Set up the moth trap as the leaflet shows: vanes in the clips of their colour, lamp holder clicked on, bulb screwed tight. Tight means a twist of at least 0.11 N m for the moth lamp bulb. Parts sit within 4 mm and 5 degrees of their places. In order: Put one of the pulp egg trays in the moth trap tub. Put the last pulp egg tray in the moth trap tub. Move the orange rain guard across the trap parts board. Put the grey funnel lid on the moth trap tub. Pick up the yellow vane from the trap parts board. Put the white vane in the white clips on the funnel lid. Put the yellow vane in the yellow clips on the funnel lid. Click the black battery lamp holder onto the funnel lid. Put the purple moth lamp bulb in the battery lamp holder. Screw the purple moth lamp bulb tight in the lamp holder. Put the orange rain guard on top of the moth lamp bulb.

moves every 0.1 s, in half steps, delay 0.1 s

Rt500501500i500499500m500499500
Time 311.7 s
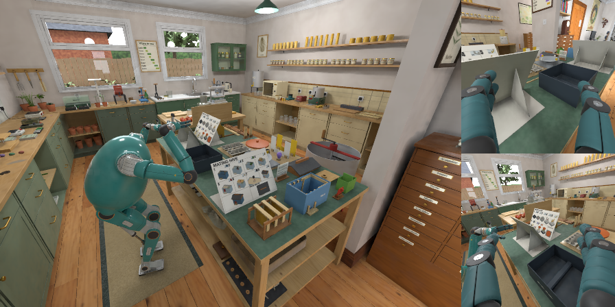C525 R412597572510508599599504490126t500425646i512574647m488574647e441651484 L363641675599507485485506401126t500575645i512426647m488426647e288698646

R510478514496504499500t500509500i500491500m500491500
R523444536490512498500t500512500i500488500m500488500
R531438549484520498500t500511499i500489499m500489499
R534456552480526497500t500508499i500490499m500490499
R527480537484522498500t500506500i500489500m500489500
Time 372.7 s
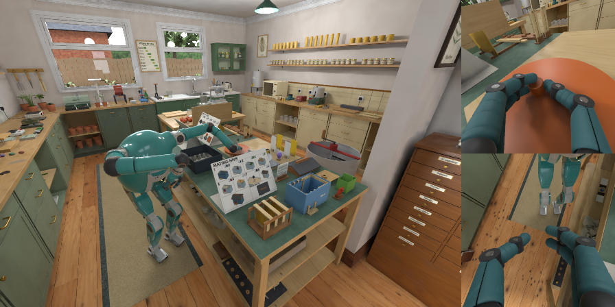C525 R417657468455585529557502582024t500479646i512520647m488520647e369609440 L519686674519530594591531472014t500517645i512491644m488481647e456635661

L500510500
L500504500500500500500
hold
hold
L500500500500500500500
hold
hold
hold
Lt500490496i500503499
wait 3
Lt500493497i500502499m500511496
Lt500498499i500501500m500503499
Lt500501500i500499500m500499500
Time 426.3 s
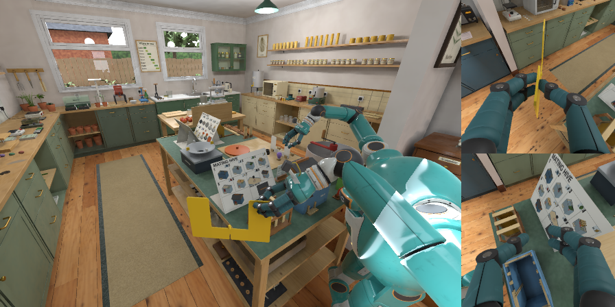C525 R585608499437577489484500599029t500477645i512524646m488524646e692576528 L520590348418557503506503600000t500507645i512493646m488494646e589583279

R536500605500532498500t500504499i500497499m500497499
R534502605502532498500t500498501i500500501m500501501
R534506605502532498500i500501500m500501500
R532510604502530498500
R532514604502530498500
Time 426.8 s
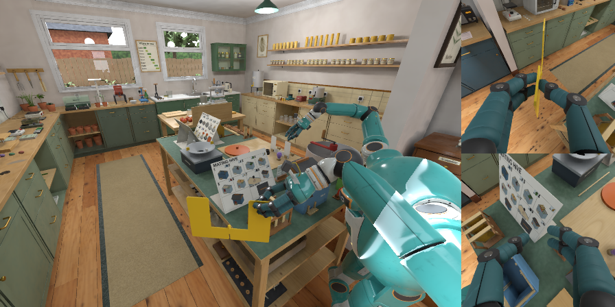C525 R594609528437578509513499599029t500477646i512523647m488523646e705571521 L520590348418557503506503600000t500507645i512493646m488494646e589583279

R530518604500530498500t500499500e518498491
R530520604500528500500e511502496
R531524602502528498500
R531524602502528498500
R529530600502528498500
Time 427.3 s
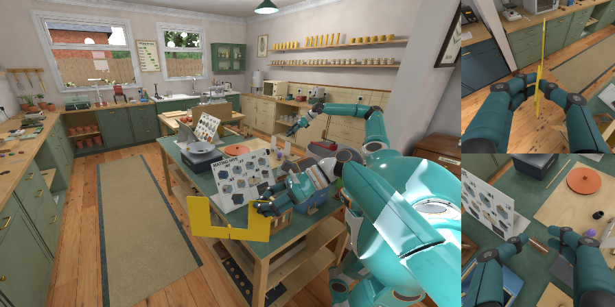C525 R603615556443578525539499592030t500476646i512523646m488523646e708571520 L520590348418556503506503600000t500507645i512493646m488494646e589583279

R529534602502528498500
R529536600502526498500
R531538600502526498500
R531538598502526498500
R530542596500524500500
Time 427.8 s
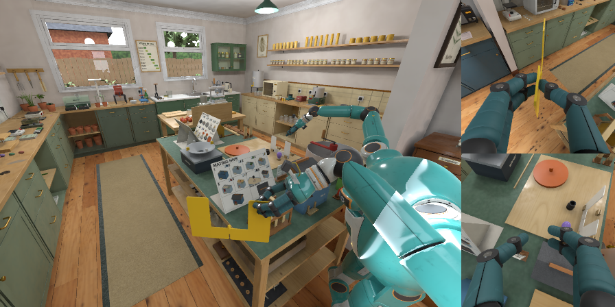C525 R611625584452579539560497580030t500476646i512523646m488523646e703573523 L520590348418557503506503600000t500507645i512493646m488494646e589583279

R530544596500524500500
R530546594502524498500
R532548592502524498500
R532552592502524498500
R532552592502524498500
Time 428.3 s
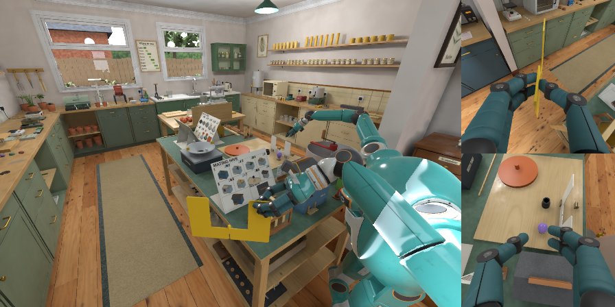C525 R620638610463579549576496565030t500476646i512523646m488523646e694581529 L520590348418557503506503600000t500507645i512493646m488494646e589583279

R533554588502522498500
R531554584502522498500
R526546569502518498500
R519532547500512500500
R510516524500506500500
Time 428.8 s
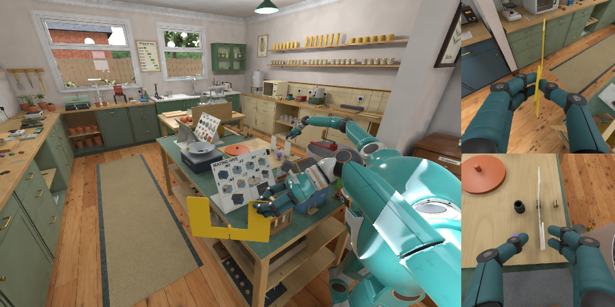C525 R628650630472579554586495551030t500476646i512523646m488523646e681594534 L520590348418557503506503600000t500507645i512493646m488494646e589583279

R503506509
hold
hold
hold
hold
R502500498
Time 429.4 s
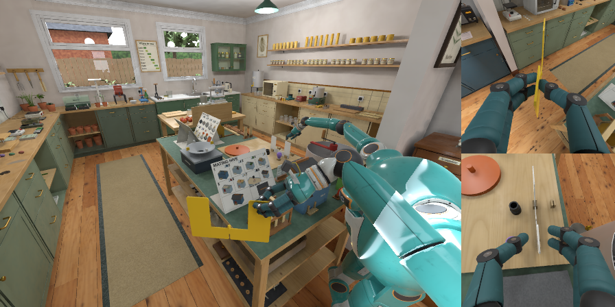C525 R628651631473579555586495550030t500476646i512523646m488523646e680596534 L520590348418557503506503600000t500507645i512493646m488494646e589583279

hold
hold
hold
R498520502t500505500i500495500m500496500
R497540506500502500500
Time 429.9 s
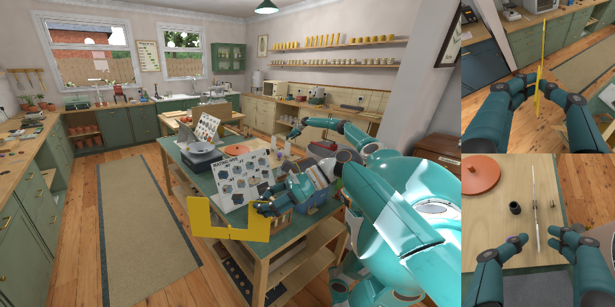C525 R628651631473579555586495550030t500476646i512523646m488523646e680596534 L520590348418557503506503600000t500507645i512493646m488494646e589583279

R495542507m500496500
R497532508t500506498i500496499m500496499
R497528506t500501500i500499500m500498500
R497524504t500499500e484512501
R497524504
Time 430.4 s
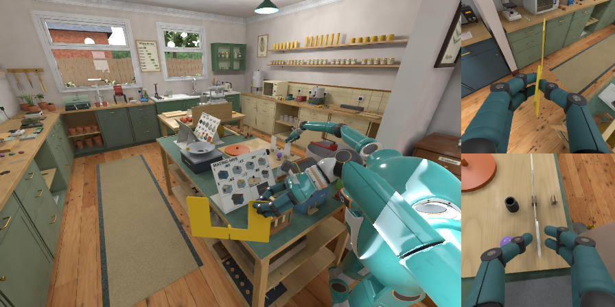C525 R627661632473579555587495550018t500482645i512518646m488518646e675602534 L520590348418557503506503600000t500507645i512493646m488494646e589583279

R497520506
R499516504
hold
hold
Rt500504500i500496500m500496500
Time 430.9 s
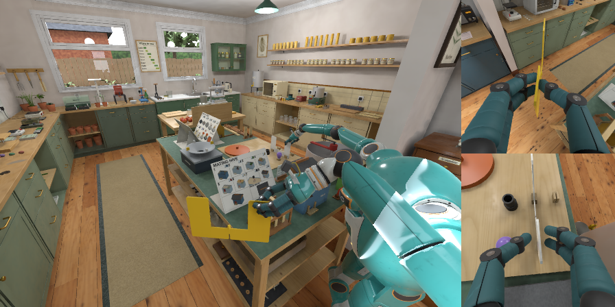C525 R627665633473579555587495549020t500481645i512518646m488518646e673604534 L520590348418557503506503600000t500507645i512493646m488494646e589583279

hold
Rt500505500i500495500m500496500
Rt500505500i500495500m500496500
Rt500504500i500495500m500496500
Rt500505500i500495500m500495500
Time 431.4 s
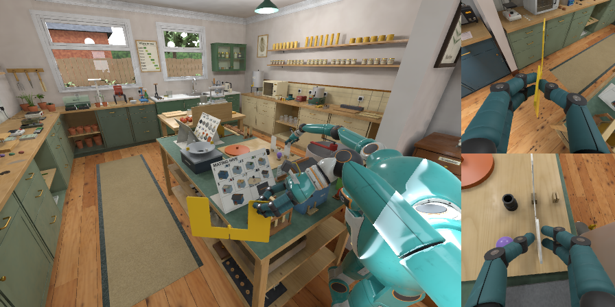C525 R627665633473579555587495549007t500488645i512511647m488512646e673604534 L520590348418557503506503600000t500507645i512493646m488494646e589583279

Rt500505500i500495500m500495500
Rt500505500i500495500m500495500
Rt500499500i500498500m500495500
Rt500506497i500495498m500495498
Rt500519490i500486493m500487493
Rt500530481i500478488m500479488
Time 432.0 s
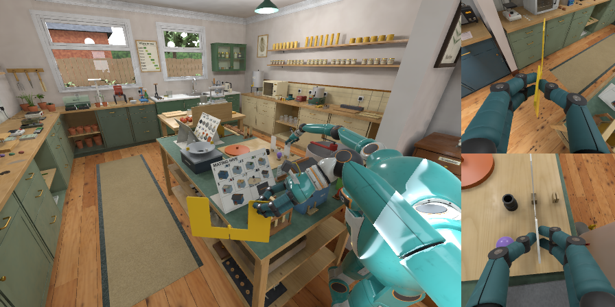C525 R627665633473579555587495549000t500491645i512507647m488507647e673604534 L520590348418557503506503600000t500507645i512493646m488494646e589583279

Rt500531479i500476486m500476486
R500498500i500475486
R500486500
R500472500
R500452498 L500498500
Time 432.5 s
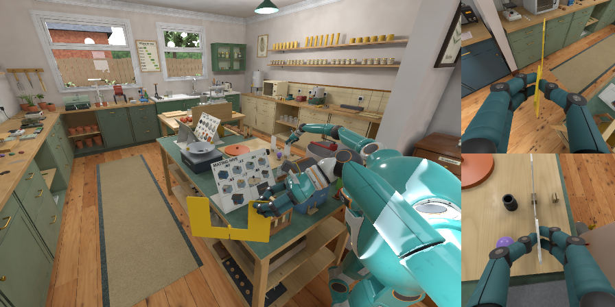C525 R627663633473579555587495549000t500493644i512506646m488507646e674603534 L520590348418557503506503600000t500507645i512493646m488494646e589583279

R499436496 L497496506
R494420487500494500500 L486484526500504500500
R487412478500488500500 L474472551500508500500
R483408469500486500500 L467462568500510502500
R480408462500484502500 L466460576500512502500
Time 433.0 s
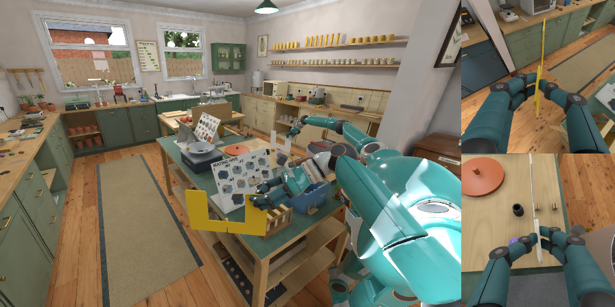C525 R625643630470579553584495554000t500493644i512507646m488507646e680591533 L516586356418557506510503599000t500507645i512493646m488494646e578585288

R478406458500482502500 L467460580500512502500
R479408454500480500500 L473464583500514500500
R477410452500480500500 L477470583500514500500
R475412450500480500500 L483474582502514502500
R474418443500478500500 L491480582502516502500
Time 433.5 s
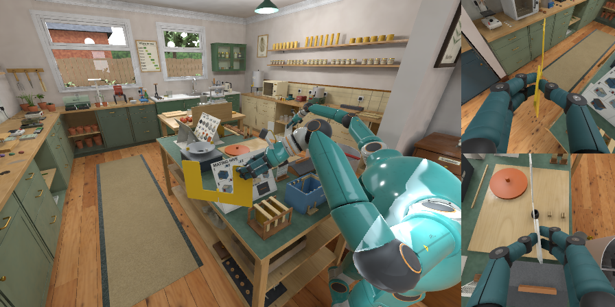C525 R619620619462579549575495566000t500493644i512507646m488507646e686583531 L509577376420557515521504598000t500507645i512493646m488494646e567583305

R473420439500476502500 L499488583500518502500
R474422435500474502500 L507496584500518502500
R472428431500474500500 L515504583502518502500
R471436425498474500500 L526514583502520500500
R470440420498472500500 L534522582500520500500
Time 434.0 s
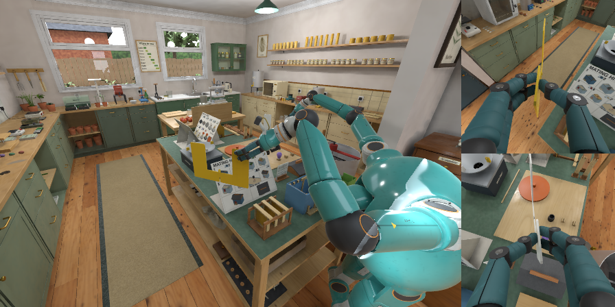C525 R611597600452579538556494583000t500493644i512507646m488507646e689578529 L510576401423557529538504593000t500507645i512493646m488494646e561583323

R470448418500470500500 L544530580500520502500
R471456416500470502500 L553538575502522502500
R472464419500472502500 L558546570502522500500
R472468419500472500500 L563550564500520500500
R474476421500474500500 L565554561500520500500
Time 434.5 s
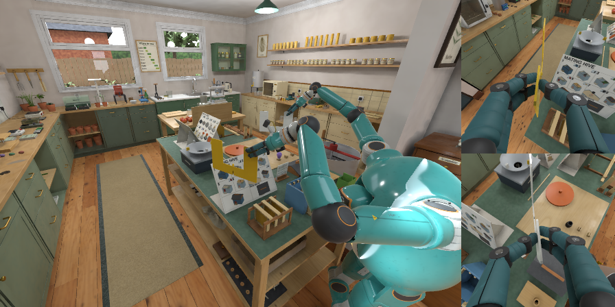C525 R603584577443579524532494595000t500493644i512507646m488507646e690576528 L524585422430556544555504583000t500507645i512493646m488494646e558587332

R476482421498474502500 L568556557500518500500
R477486426498476502500 L569556551500518500500
R479488430500476500500 L568554547500518498500
R483494443500480500500t500529481i500474485m500476486 L555548537500514498500
R486496457500486500500 L540534527500510500500
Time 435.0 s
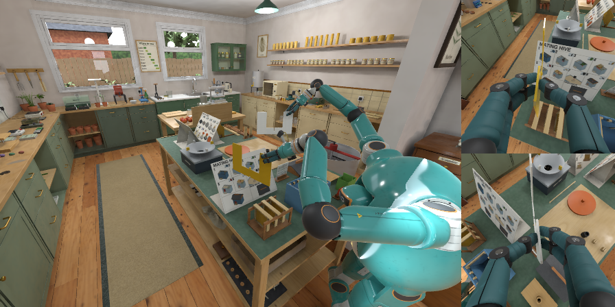C525 R596580557440579510510494599000t500493644i512507646m488507646e690576528 L543601437439557555568503573000t500507645i512493646m488494646e557595339

R493498479 L522518514t500472482i500527483m500525486
hold
R500500500498500502500
R500500500
hold
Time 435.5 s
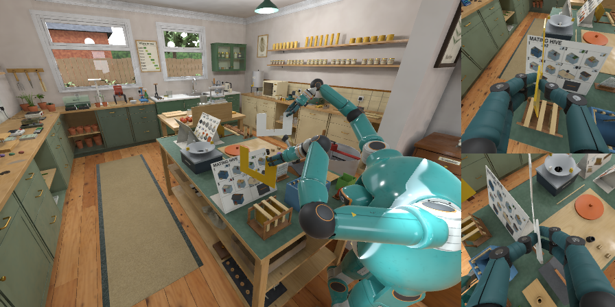C525 R595580552439579507506495600000t500493644i512506646m488506646e689576528 L547604439440557556570504571000t500507645i512494645m488494646e557596341

hold
B501502501
B504505503
B507509506
B510512509
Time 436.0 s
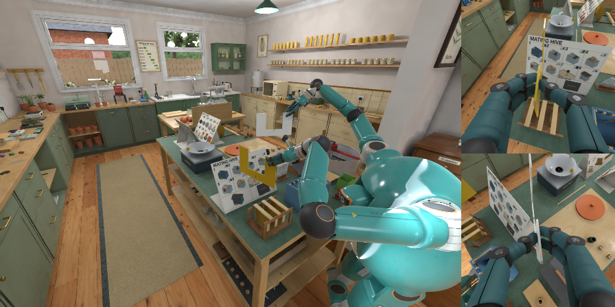C525 R593580551439579507505495600000t500493644i512506646m488506646e686576527 L545604438440557556570504571000t500507645i512494645m488494646e555596338

B513516511
L500500500502500500500 B516519513
B518522515
L498500498 B520525517
B522528519
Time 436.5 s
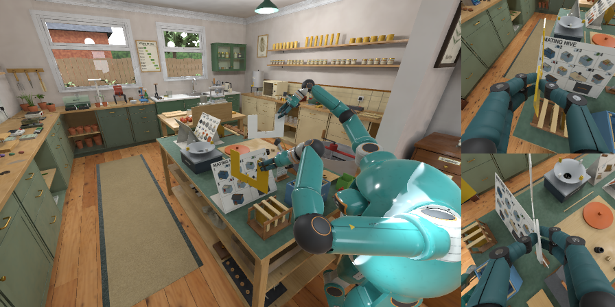C525 R574580541439579504500495600000t500493644i512506646m488506646e667576520 L532604425437556553566503575000t500507645i512494645m488494646e546596325

B524530521
B526532522
B527535523
B528536524
B529537525
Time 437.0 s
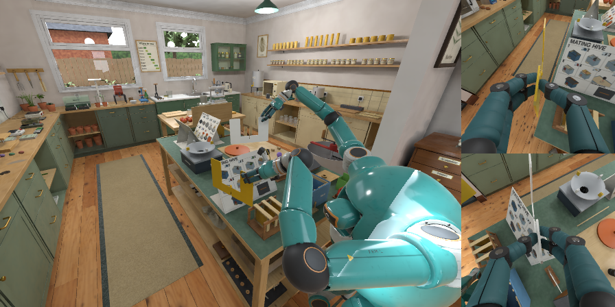C525 R544580520439579499492495600000t500493644i512506646m488506646e638576507 L511604402433556548560503580000t500507645i512494645m488494646e534596302

B531538526
B531539527
B531540527
B531540527
B531539527
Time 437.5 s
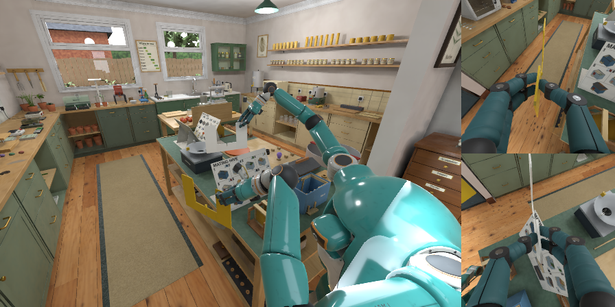C525 R509580492439579492482495598000t500493644i512506646m488506646e604576489 L489604371428556541552503586000t500507645i512494645m488494646e521596274

B530538526
B529537525
B529537525
B527535524
B526532522
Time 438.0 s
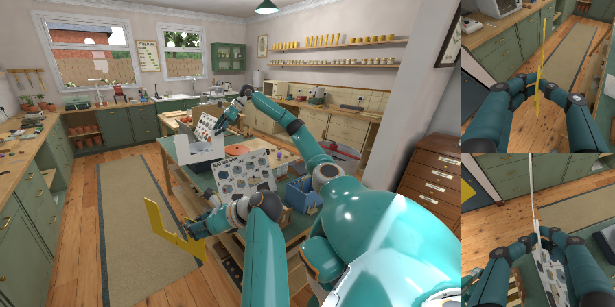C525 R479580462440579487472495596000t500493644i512506646m488506646e574576468 L471604339425556534543503590000t500507645i512494645m488494646e512596246

B524530520
B522528519
B520525517
B518522515
B515519513
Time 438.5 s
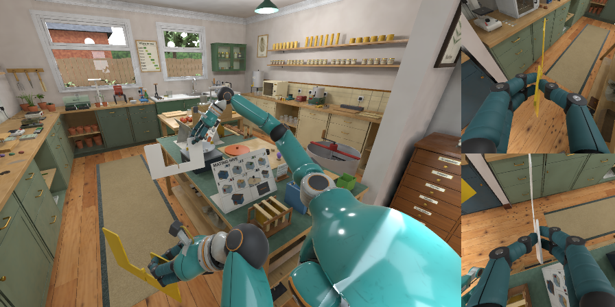C525 R458580437441579482466495594000t500493644i512506646m488506646e553576451 L459604314422556528536503593000t500507645i512494645m488494646e507596226

B513515511
B510512509
B507509506
Rt500528482i500474484 B504505503
hold
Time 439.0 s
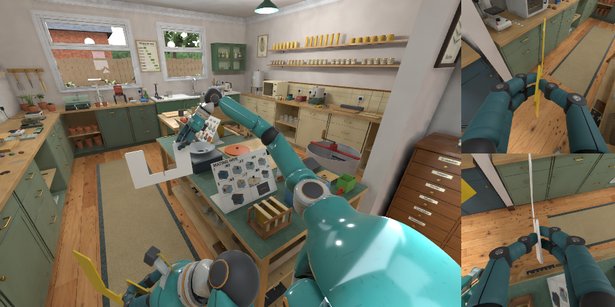C525 R449580425442579480462495593000t500493644i512506646m488506646e545576444 L454604302422556526533503594000t500507645i512494645m488494646e506596217

B504500496
B511501490
B519501483
B525501477
B531502471
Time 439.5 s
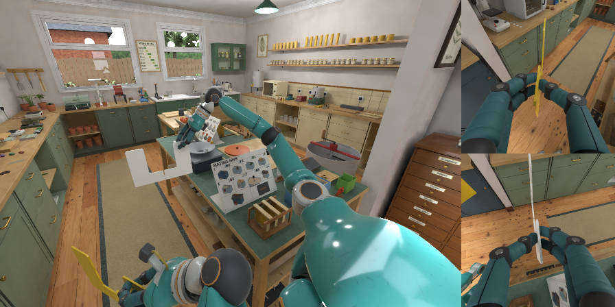C525 R449580429441579483466495594000t500493644i512506646m488506646e544576444 L449604306422556529537503593000t500507645i512494645m488494646e494596220

B538502465
B544502460
B549501455
B553501450
B558501445
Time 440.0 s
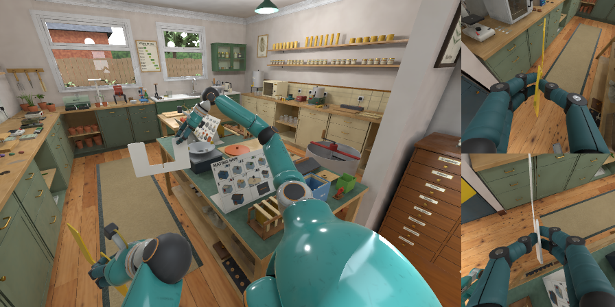C525 R444580444439579491480495598000t500493644i512506646m488506646e541576445 L426604322428556540550503587000t500507645i512494645m488494646e456596231

B561501442
B564501440
B568501437
B571501434
B571501433
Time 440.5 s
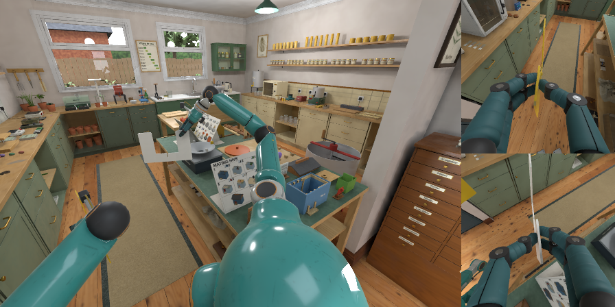C525 R443580469439579506503495600000t500493644i512506646m488506646e538576448 L398604354438556555568503573000t500507645i512494645m488494646e405596260

B571501433
B572501432
B571501433
B570501434
B569501436
